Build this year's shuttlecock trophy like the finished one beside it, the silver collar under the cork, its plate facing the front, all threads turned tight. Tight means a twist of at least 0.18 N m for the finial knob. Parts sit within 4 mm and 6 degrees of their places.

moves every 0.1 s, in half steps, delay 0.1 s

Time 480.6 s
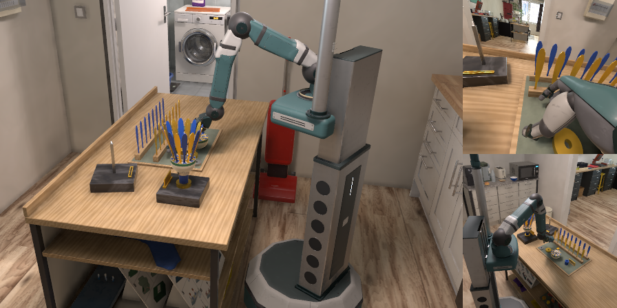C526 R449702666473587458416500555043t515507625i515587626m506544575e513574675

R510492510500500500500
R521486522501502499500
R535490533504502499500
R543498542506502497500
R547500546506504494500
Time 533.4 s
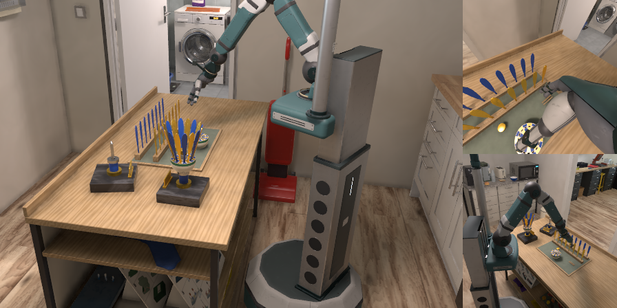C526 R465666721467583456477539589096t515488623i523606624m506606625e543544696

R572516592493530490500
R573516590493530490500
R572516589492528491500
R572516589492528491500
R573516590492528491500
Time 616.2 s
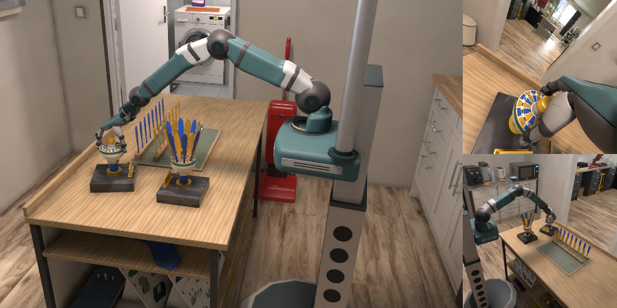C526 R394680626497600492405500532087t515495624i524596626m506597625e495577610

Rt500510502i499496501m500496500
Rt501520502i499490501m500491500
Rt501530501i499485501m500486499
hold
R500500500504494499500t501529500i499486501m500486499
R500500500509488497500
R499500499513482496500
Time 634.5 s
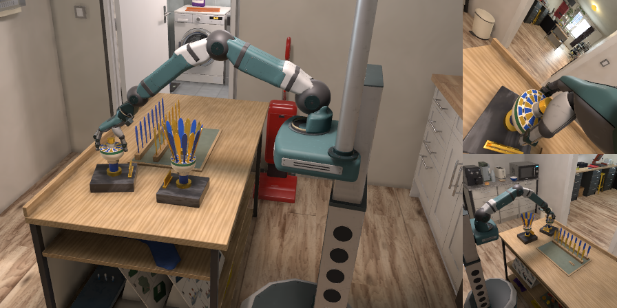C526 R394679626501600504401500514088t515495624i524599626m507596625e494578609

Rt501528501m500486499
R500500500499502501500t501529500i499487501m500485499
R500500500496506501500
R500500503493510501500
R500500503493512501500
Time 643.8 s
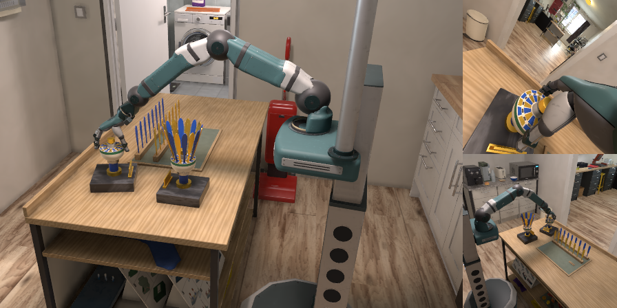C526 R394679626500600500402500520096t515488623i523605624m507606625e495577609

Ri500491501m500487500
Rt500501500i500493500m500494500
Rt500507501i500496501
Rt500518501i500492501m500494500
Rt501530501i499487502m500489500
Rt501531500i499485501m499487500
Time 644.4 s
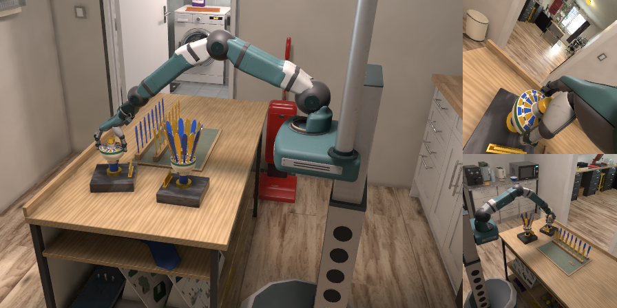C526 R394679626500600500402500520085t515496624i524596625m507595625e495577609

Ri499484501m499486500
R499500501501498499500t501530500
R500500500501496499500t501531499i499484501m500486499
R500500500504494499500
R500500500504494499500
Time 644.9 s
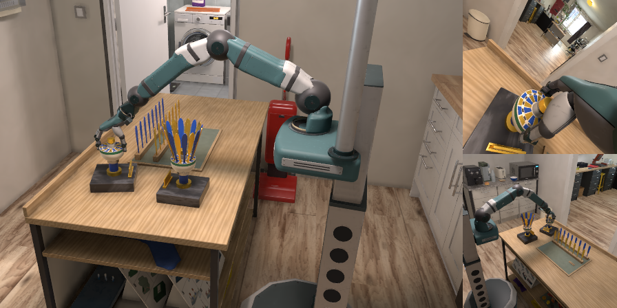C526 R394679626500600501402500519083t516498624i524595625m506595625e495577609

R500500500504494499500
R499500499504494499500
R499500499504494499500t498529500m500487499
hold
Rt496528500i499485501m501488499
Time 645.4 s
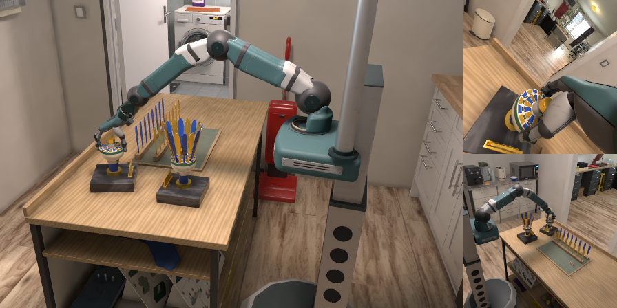C526 R394679626501600505401500514083t518497624i524595625m506594625e495577609

Rt496529500
Rt496530499
Rm500487499
hold
R500500500497504500500
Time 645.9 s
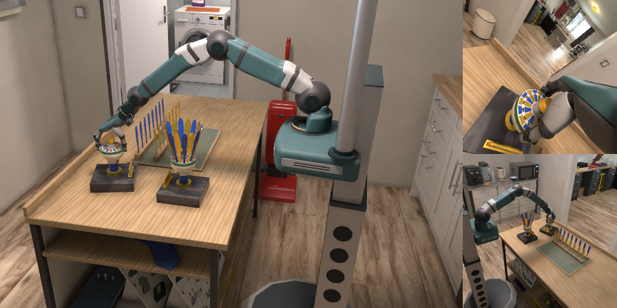C526 R394679626501600505401500514083t516498624i524595625m507595625e495578609

R500500500493510501500
R500500500492512500500
R500500503493510501500t500521501i499489501m500491500
R500500503t502507501i500496500m500496500
Rt503499500i500501500m500501500
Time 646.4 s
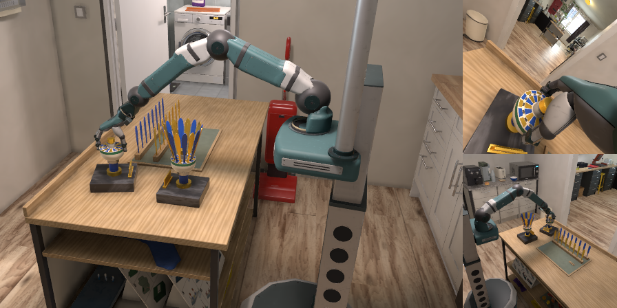C526 R394679626499600500402499521083t512497624i525595625m507595625e495577609

Rt503497500i499503500m500503500
Rt502496500i499505500m500505500
R500500500t502495500m499506500
Rt501497500i500504500m499504500
Ri500502500
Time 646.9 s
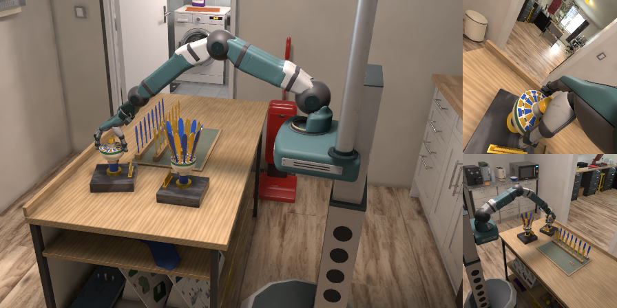C526 R394679626499600499402499521095t515491624i524601625m507601625e495577609

R501498501m500501500
R501488501
R500478500t500499500i500501500m500502500
R500464500
R500454500t500498500i500502500m500502500
R501446501
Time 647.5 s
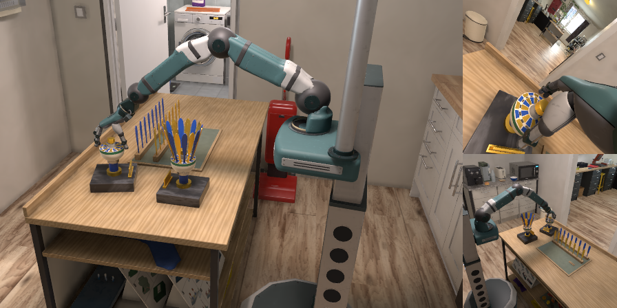C526 R394675626499600499402500521096t515490624i524603625m506604625e496575609

R501444501t500498500i500502500m500502500
R499448501
R500458500
R500474500
hold
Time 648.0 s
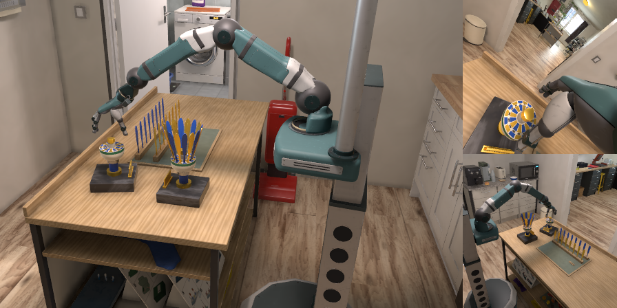C526 R394662626499600499402499521096t515488623i524605624m507606625e500568608

hold
hold
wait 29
Ri498500500m500495500
Ri496500500m498471496
Ri493500500m498446476
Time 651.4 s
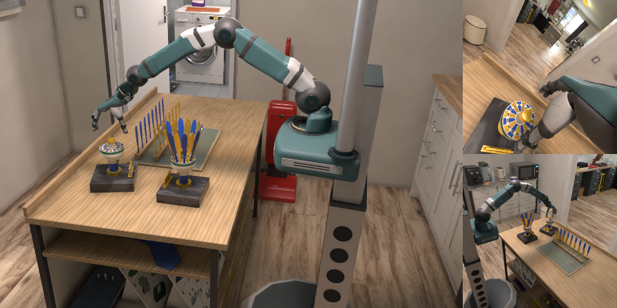C526 R394661626499600499402500521096t515488623i524606624m507605625e500567608

Ri493500500m500448457
Rm502469455
Rm502490472
hold
Rm500499497
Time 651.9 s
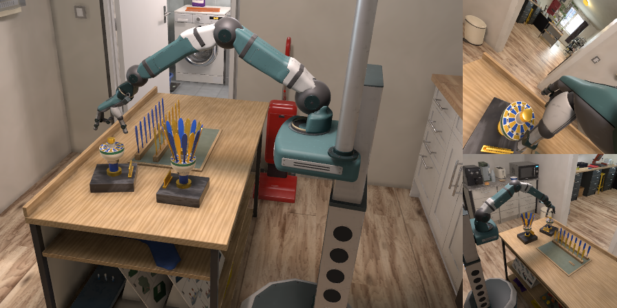C526 R394661626499600499402500521072t515487623i516604624m506545578e500567608

hold
hold
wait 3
R507506513499502496500t500513502i500492501
R519508526497504491500t500518502i500487501
R542502538497508491500t500516501i500488500
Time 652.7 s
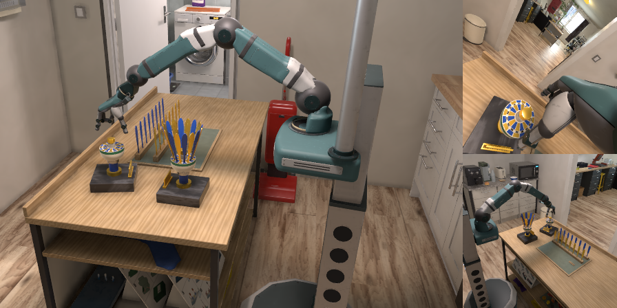C526 R395661628501600499403502522063t515494624i515599626m506544575e500568608

R564490546499510496500t500512500
R581480555500512497500t500512500i500492499
R589476558500512497500t500514500i500487500
R592474558499514499500t500513500i500487500
R594474557500516500500t500510500i500488500
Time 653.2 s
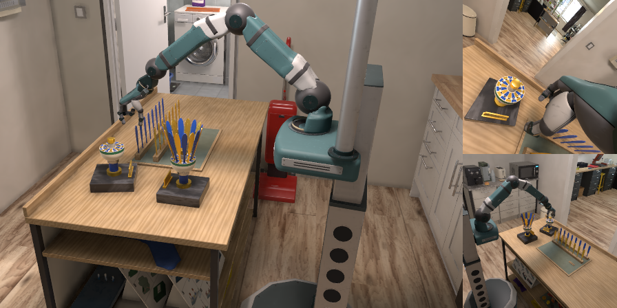C526 R414658641504600498405505532032t515516625i515581625m506544575e509557613

R594472557500516500500t500508500i500488500
R594472557500516500500t500508500i500488500
R594472560500516500500t500501500i500497500
R594472560500518500500t501511497i501490497m500500498
R595472558500518500500t500502499i500497499m500500499
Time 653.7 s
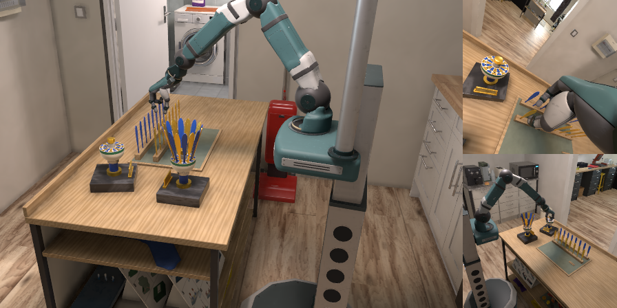C526 R439651655503600497411504546014t515526625i516567625m506544575e526544615

R594472557500518500500t501511497i501489497m500500498
R595472558500520500500t501516495i502484495m500500497
R594472560500520500500t500499501i500502501m500500501
R594472560500522500500t500504500i500498500m500500499
R594472560501522501500t499490504i498510504m500500502
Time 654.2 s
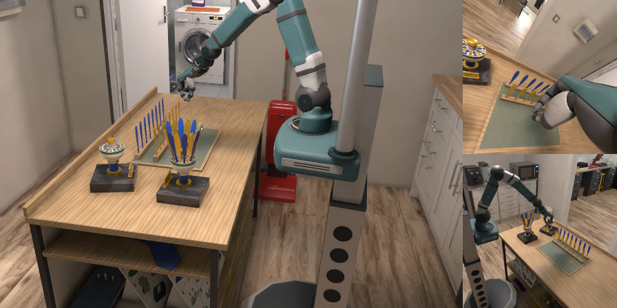C526 R463643669501600497421502562000t516537622i517556623m506543572e542536614

R596470560503522500500m500500502
R596470560501522499500m500500502
R598472561501524499500t500497500
R595474561501526501500
R596474563503526500500
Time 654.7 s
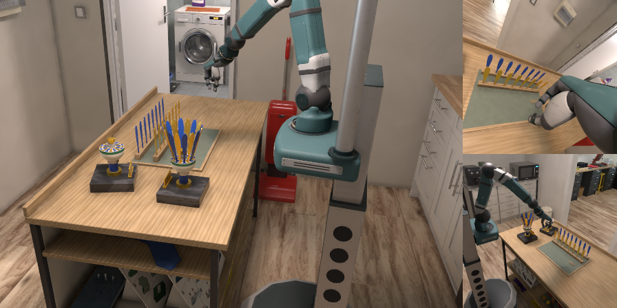C526 R488636683500600498436501577008t515530625i515563626m506544574e555532610

R594474563501524499500
R587478561501522499500
R574484557501520499500
R554490548501514499500
R536496537500508497500
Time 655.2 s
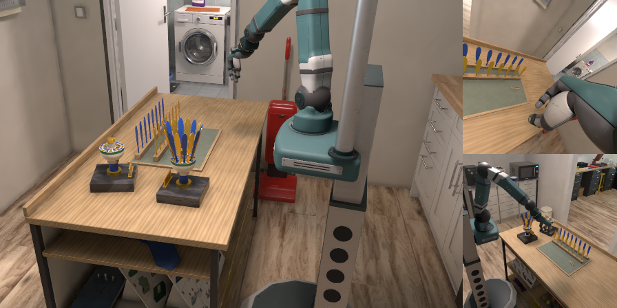C526 R509630698499600500453500588009t515530624i515563626m506544574e562530609

R521500522
R508500509
hold
hold
B500500501
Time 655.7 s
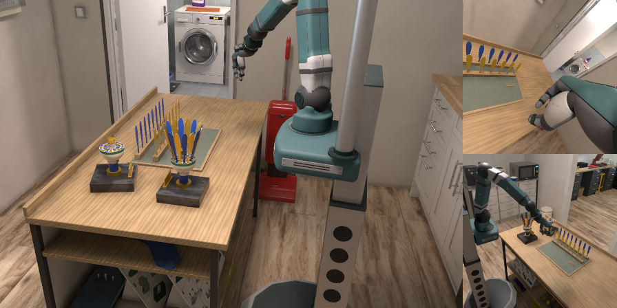C526 R512630701500600500455500589009t515530624i515563626m506544574e562531610

B500500503
B500500508
B499500513
B498500519
B498500524
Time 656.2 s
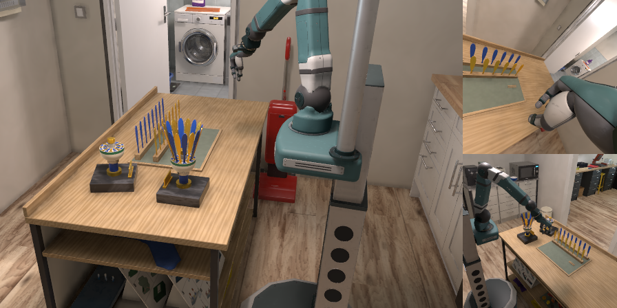C526 R510630699500600500453500588009t515530624i515563626m506544574e562531610

B498500530
R499500499 B498500535
B498500540
B497500544
B497500548
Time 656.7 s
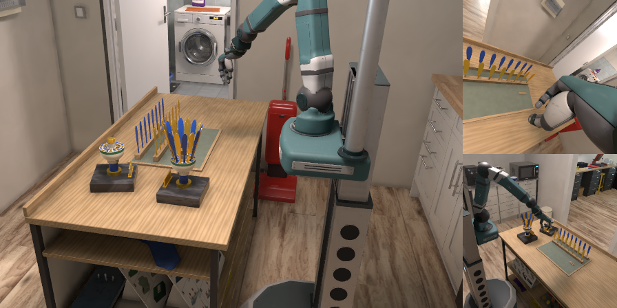C526 R498630689500600500442500582009t515530624i515563626m506544574e560531607

R500500500 B496500553
B496500558
B496500562
B496500566
R499500499 B495500569
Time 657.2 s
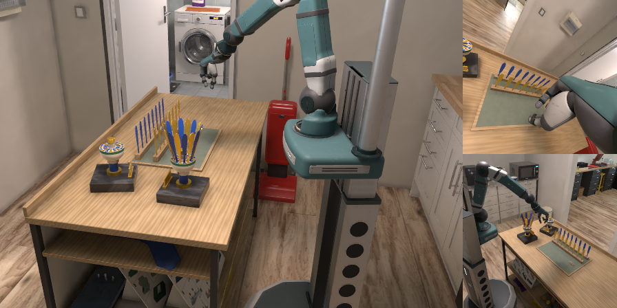C526 R481630668500600500426500568009t515530624i515563626m506544574e559531601

B495500573
B495500575
B495500578
B494500580
B494500583
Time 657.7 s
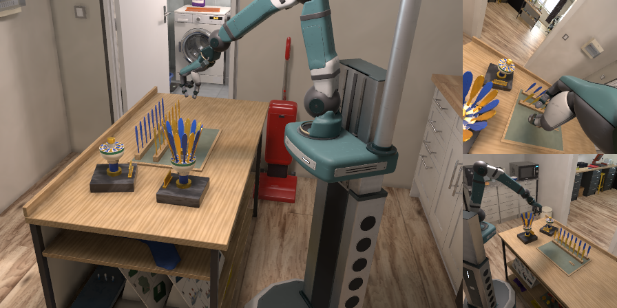C526 R466630636500600500411500545009t515530624i515563626m506544574e560531594

B494500585
B494499587
R499500499 B494499588
B494499588
B494499588
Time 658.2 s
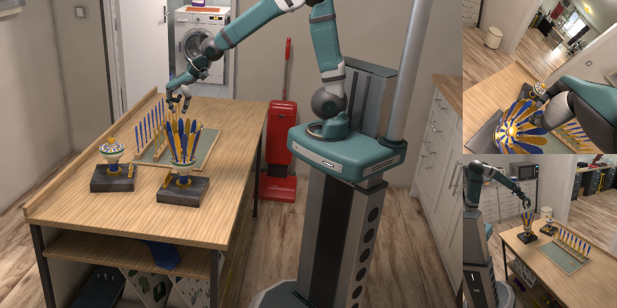C526 R460630596500600500401500515009t515530624i515563626m506544574e563531585

B494499588
B494499588
B494499588
B494499586
B495499584
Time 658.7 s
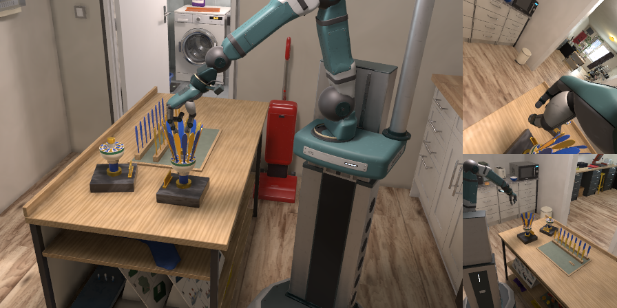C526 R468630555500600500402500482009t515530624i515563626m506544574e568531578

B495499583
B495499581
B494499579
B495499576
B495499573
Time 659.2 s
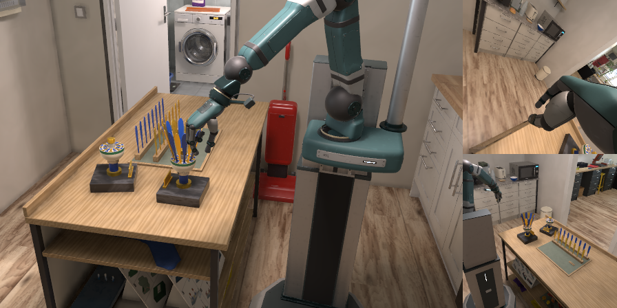C526 R486630521500600500412500453009t515530624i515563626m506544574e575531573

B496499570
R500500500 B496499566
B496499562
B496499558
B496499554
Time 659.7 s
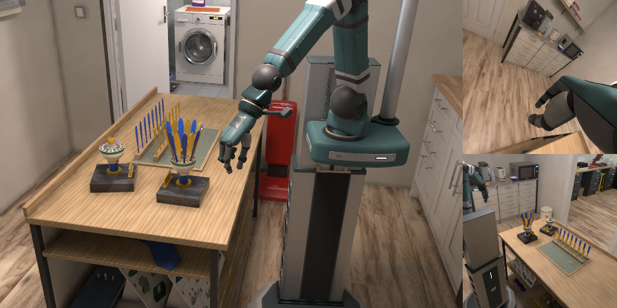C526 R509630499500600500426500433009t515530624i515563626m506544574e582531571

B497499550
B497499545
B498499540
R500500500 B498499536
B498499531
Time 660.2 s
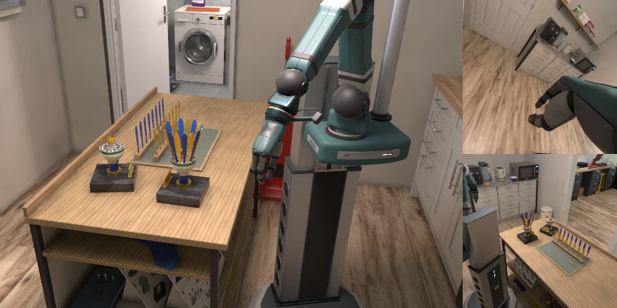C526 R527630487500600500438500421009t515530624i515563626m506544574e587531571

B498499525
R499500501 B499499519
B500499514
R499500499 B500499510
hold
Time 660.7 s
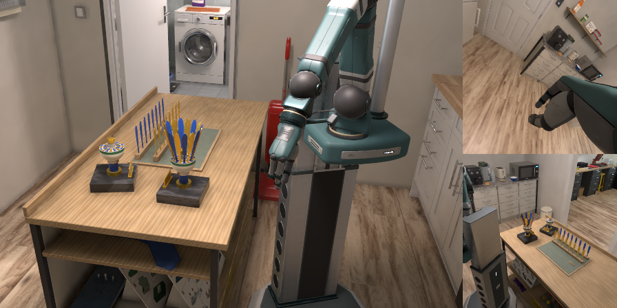C526 R535630483500600500445500417009t515530624i515563626m506544574e590531571

B503499498
B510499490
B518499485
B525499482
B531499479
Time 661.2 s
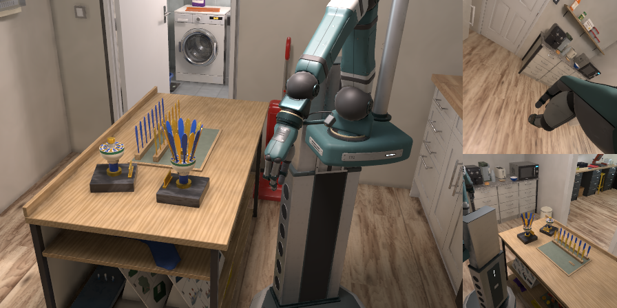C526 R532630480500600500441500419009t515530624i515563626m506544574e590531567

R499500501500502500500 B537499473
B543499467
R499502499 B549499461
B555498455
B559498449
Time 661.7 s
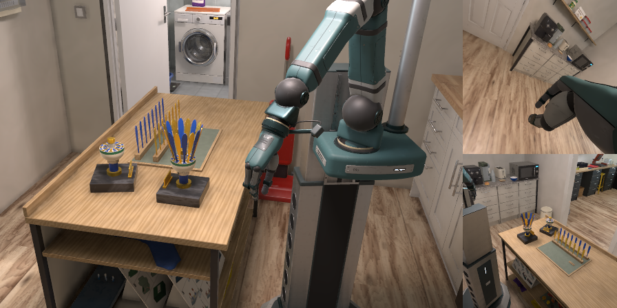C526 R519630469500600500430500428009t515530624i515563626m506544574e589531548

B563498446
R497500500 B566497442
R497500500 B569497438
B571496436
B572496434
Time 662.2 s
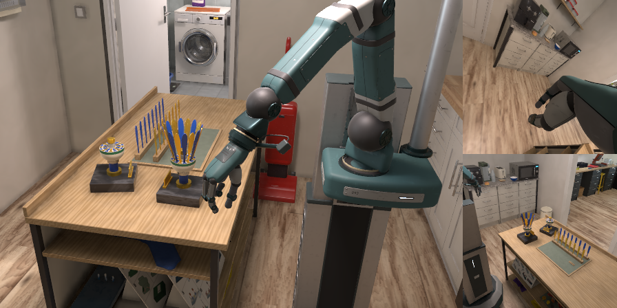C526 R497630454500600500416500445009t515530624i515563626m506544574e582531517

B573496433
B573496433
B572496433
B571496434
B570496436
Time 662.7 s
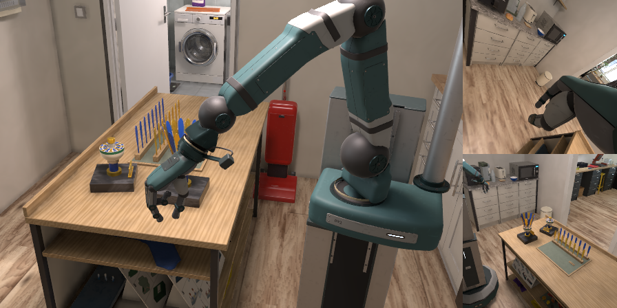C526 R468630445500600500405500468009t515530624i515563626m506544574e567531484

B567496438
B563496442
B559497446
B554497451
B549497455
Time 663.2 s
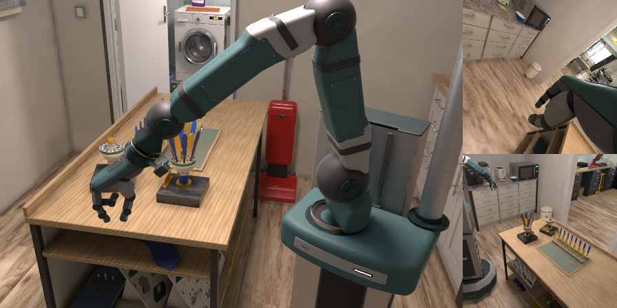C526 R441630443500600500401500490009t515530624i515563626m506544574e546531459

B543498461
B537498468
B531499474
R503498500 B525499480
B518499487
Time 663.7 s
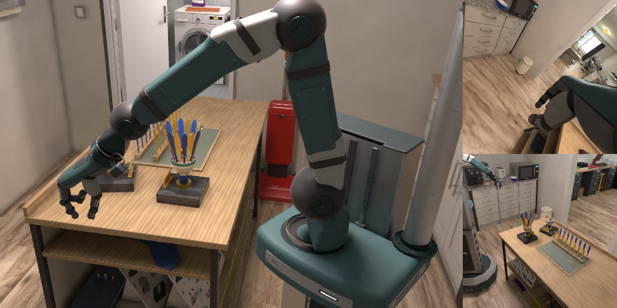C526 R425630445500600500400500503009t515530624i515563626m506544574e530531446

R501500499 B510499492
hold
hold
hold
hold
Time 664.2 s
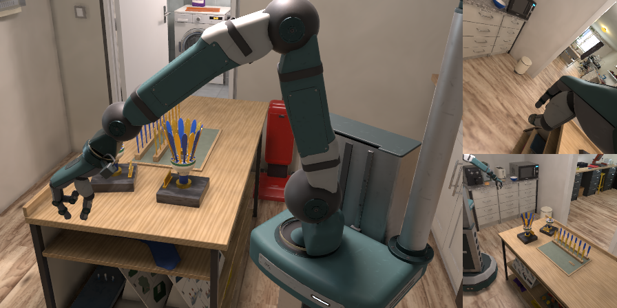C526 R423630444500600500400500505009t515530624i515563626m506544574e526531443

hold
hold
hold
hold
hold
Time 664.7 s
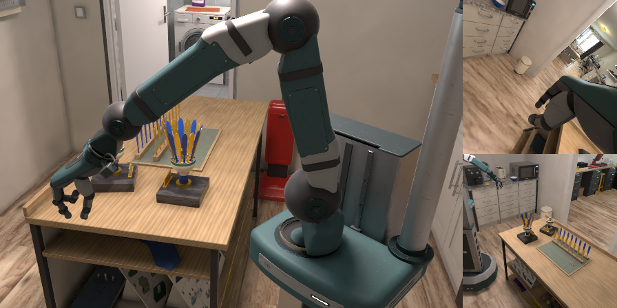C526 R423630445500600500400500505009t515530624i515563626m506544574e526531443

R500500500500500500500 B500500500
B502500498
B506500495
B511500493
B515500492
B519500490
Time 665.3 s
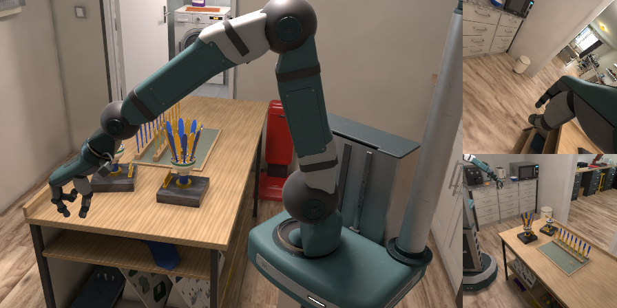C526 R421630446500600500400500507009t515530624i515563626m506544574e524531442

B522500487
B526500485
B530500481
B533500479
B537500475
